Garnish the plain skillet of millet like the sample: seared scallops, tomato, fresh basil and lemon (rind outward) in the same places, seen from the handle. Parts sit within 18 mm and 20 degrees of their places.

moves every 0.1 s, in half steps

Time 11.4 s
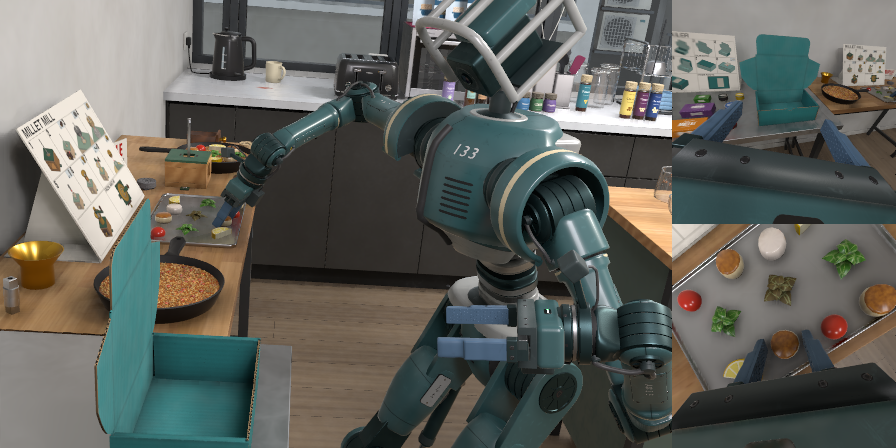C520 R443651658454587516533500594049e521581698 L537598444404517522524514596110e621640477

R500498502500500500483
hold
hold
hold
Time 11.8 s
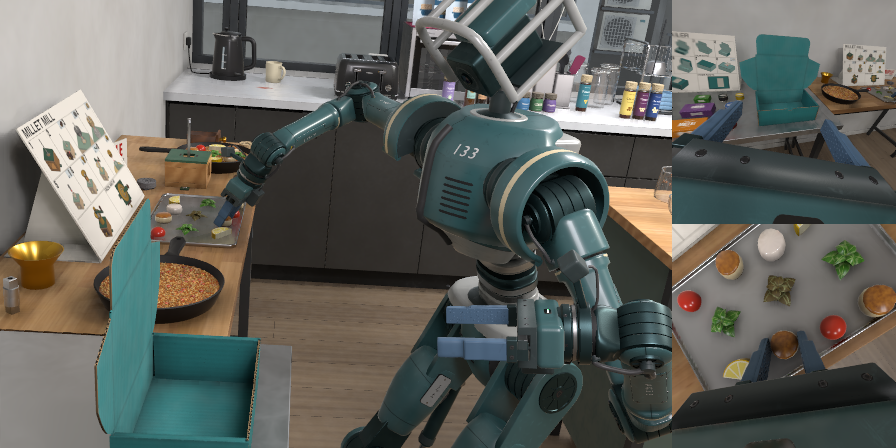C520 R443651658454587516533500594037e521580699 L537598444404517522524514596110e621640477

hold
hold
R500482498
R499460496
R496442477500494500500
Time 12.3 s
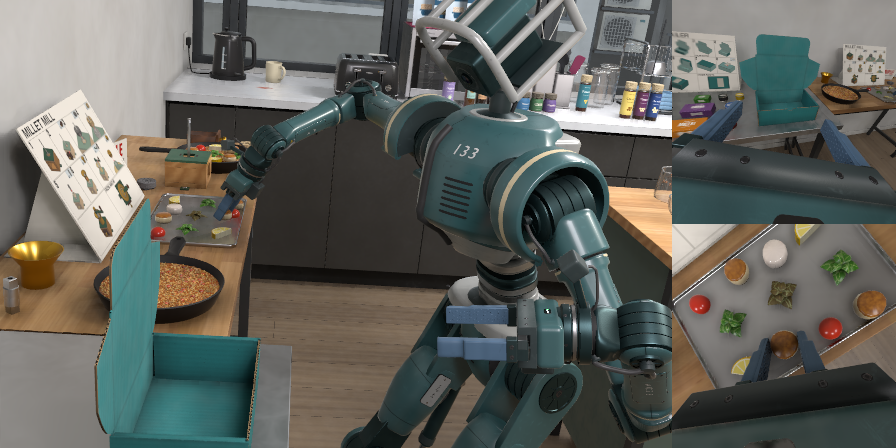C520 R443645657454587516533500594037e522579699 L537598444404517522524514596110e621640477

R492434449498488498500
R486446424498482498500
R482462405500478500500
R480478396500476500500
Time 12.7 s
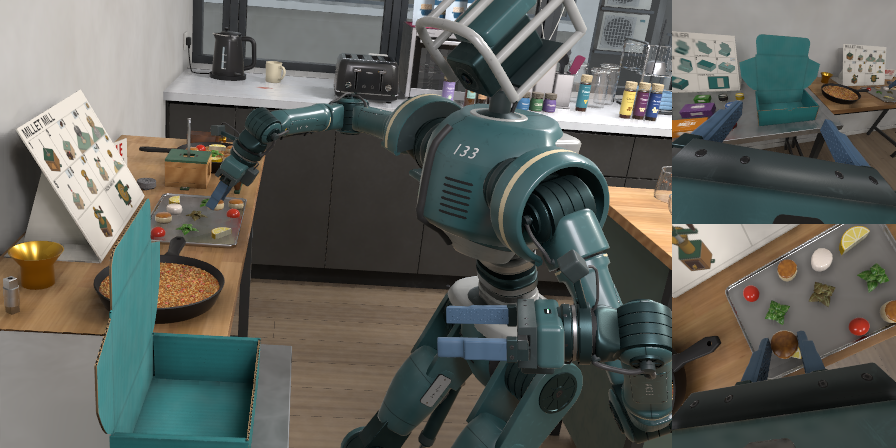C520 R440634639453588509519500598036e514588695 L537598444404517522524514596110e621640477

R480484396500474500500
R481488392500472500500
R481492392500472500500
R480494394500472500500
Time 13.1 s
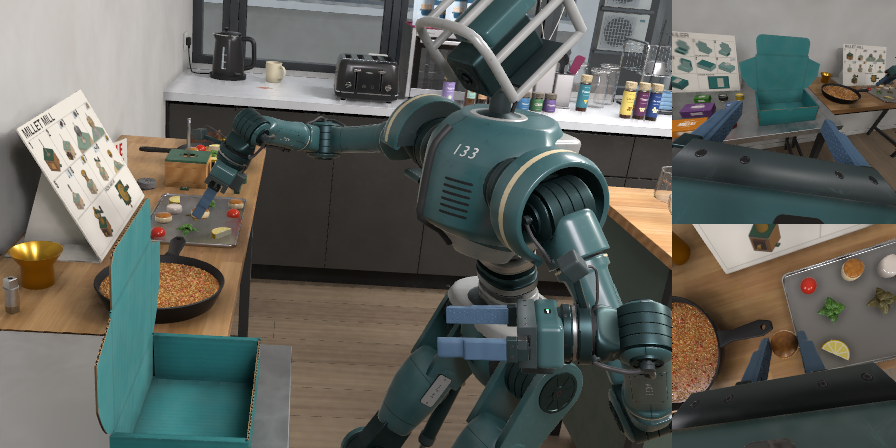C520 R436632616453588499498500600036e499602681 L537598444404517522524514596110e621640477

R481496392500472500500e445524430
R481500392498474502500
R482502395498474502500
R482508396500476502500
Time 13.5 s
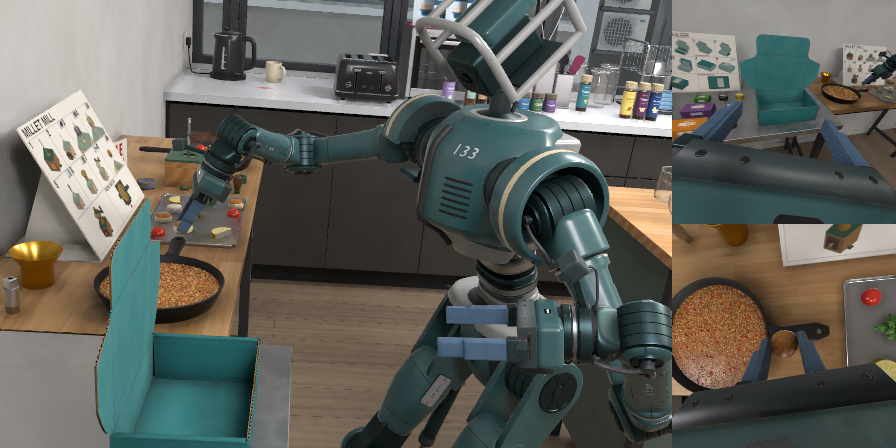C520 R431632592454588489478500597036e488607665 L537598444404517522524514596110e621640477

R482514403500478502500
R485522420498482502500
R489528441498488502500
R494528466500492502500
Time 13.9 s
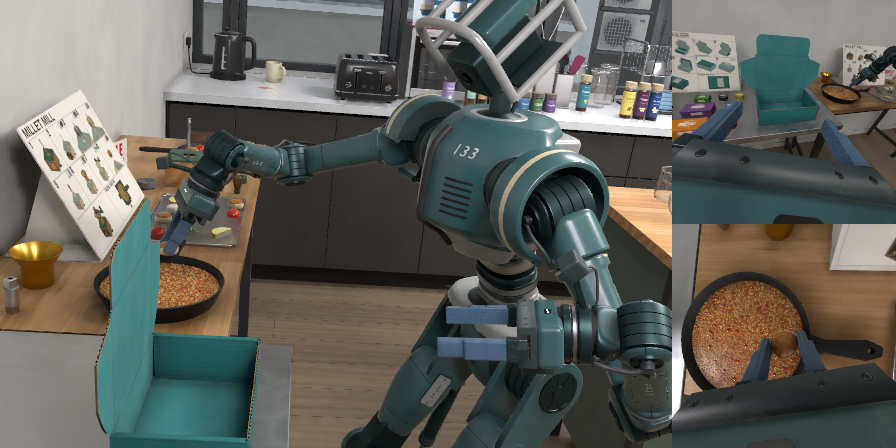C520 R428637576455588483466500594036e483610652 L537598444404517522524514596110e621640477

R499524485
R499514496
hold
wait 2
R500502500
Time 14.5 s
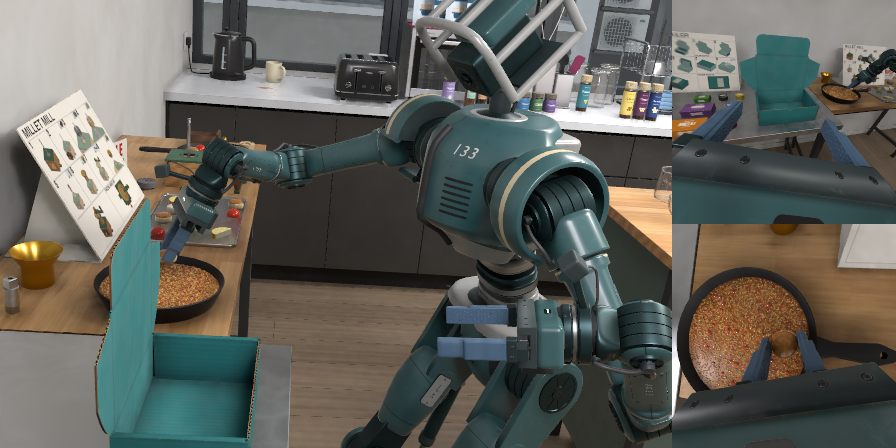C520 R428639575455588483465500594036e483612651 L537598444404517522524514596110e621640477

R500506498
R500510498
R500510498
R500510500
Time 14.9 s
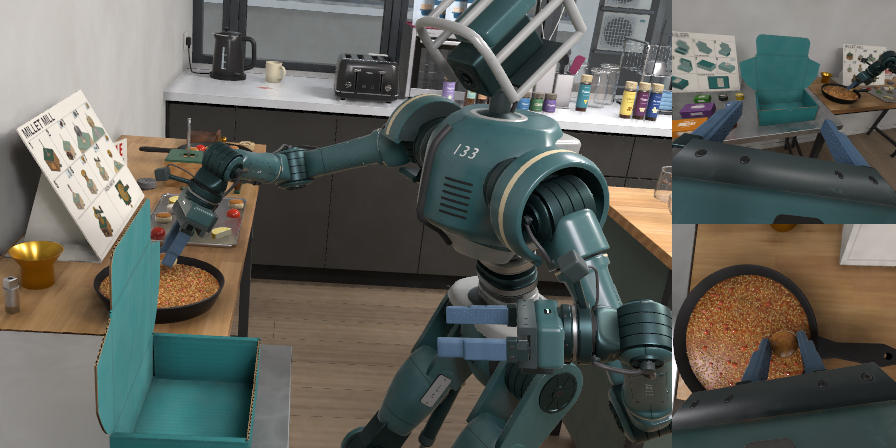C520 R428641575455588483465500594036e483612651 L537598444404517522524514596110e621640477

R500510500
R500510500
R500510500
R500510500
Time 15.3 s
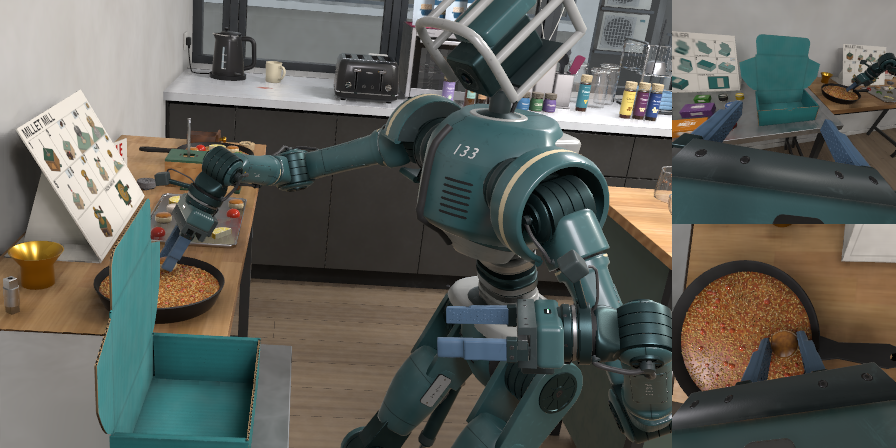C520 R428643575455588483465500594036e483613651 L537598444404517522524514596110e621640477

R500510500
R500510500
R500500500
hold
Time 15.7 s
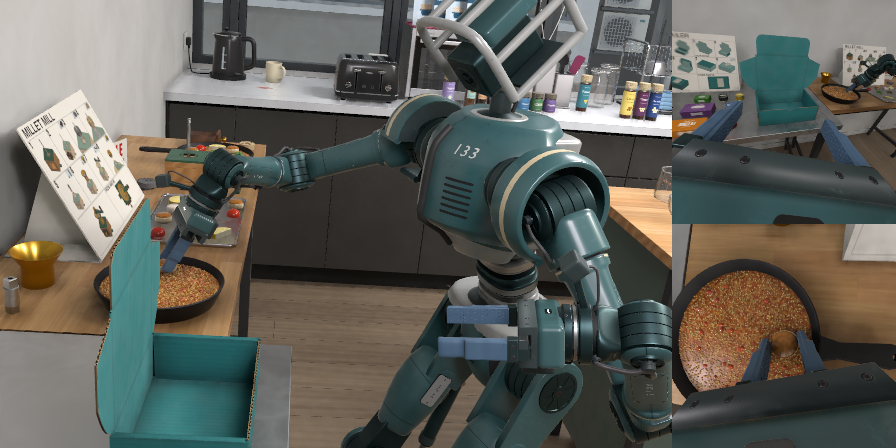C520 R428644575454587483465500594036e484614651 L537598444404517522524514596110e621640477

hold
hold
hold
hold
R500500500500500500514
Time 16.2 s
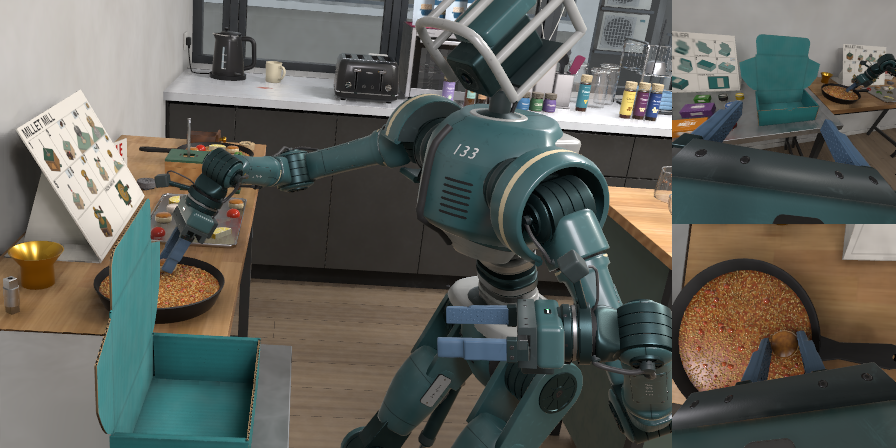C520 R428644575455588483465500594037e484614651 L537598444404517522524514596110e621640477

R500500500500500500507
hold
hold
hold
hold
